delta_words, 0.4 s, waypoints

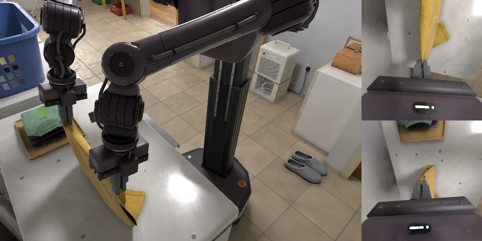R -334 473 538, -16 98 -14, 74 22 64, 4. L -138 474 315, -16 98 -14, 74 21 64, 4. Base. Camera 665, 0 66 75, 100 0 0

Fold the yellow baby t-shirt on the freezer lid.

R left 16 down 21 near 14 tipnear 2 tipleft 2 close 4 L left 16 down 20 near 15 tipnear 2 tipleft 3 close 4 B500500500
